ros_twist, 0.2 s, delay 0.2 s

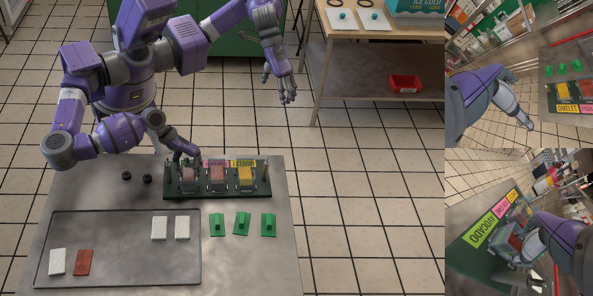R 477 0 884, 32 -17 -93, 45 89 -1, 24, tips 15 20 125, 15 74 126, 6 43 69, -10 41 62. L 500 294 1132, 0 0 -100, -100 0 0, 96, tips 15 12 123, 21 -106 124, 4 -106 125, -13 -107 122. Base. Camera 1419 -445 2019, -61 37 -70, 50 87 3

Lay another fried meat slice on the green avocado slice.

right_twist: {linear: {x: 0.000, y: 0.000, z: 0.000}, angular: {x: 0.00, y: 0.00, z: 0.00}}
right_gripper: {position: 0.029}
right_thumb: {thumb_x: 0.000, thumb_y: -0.016, thumb_z: 0.000}
right_index: {index_x: 0.000, index_y: 0.017, index_z: 0.000}
right_middle: {middle_x: 0.000, middle_y: 0.000, middle_z: 0.000}
right_ring: {ring_x: 0.000, ring_y: 0.000, ring_z: 0.000}
left_twist: {linear: {x: 0.000, y: 0.000, z: 0.000}, angular: {x: 0.00, y: 0.00, z: 0.00}}
left_gripper: {position: 0.096}
left_thumb: {thumb_x: 0.000, thumb_y: 0.000, thumb_z: 0.000}
left_index: {index_x: 0.000, index_y: 0.000, index_z: 0.000}
left_middle: {middle_x: 0.000, middle_y: 0.000, middle_z: 0.000}
left_ring: {ring_x: 0.000, ring_y: 0.000, ring_z: 0.000}
cmd_vel: {linear: {x: 0.000, y: 0.000}, angular: {z: 0.00}}
